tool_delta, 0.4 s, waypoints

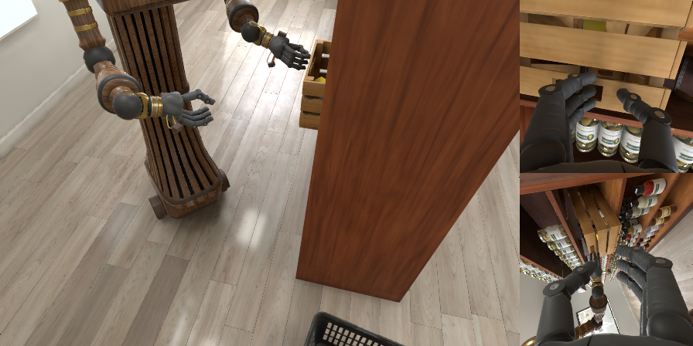R -162 670 887, 86 33 39, -35 94 -3, 29, tips 0 -24 145, 23 23 147, 0 22 147, -23 22 147. L 172 705 1238, 89 27 -37, 37 7 93, 31, tips 0 25 144, 23 -24 146, 0 -23 147, -23 -23 146. Camera 1715, 0 74 68, 100 0 0

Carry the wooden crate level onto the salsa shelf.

R501500501500500500499t500499500i500500500m500500500r500500500 L483502559506500502502t500502502i500500500m500499499r500499500
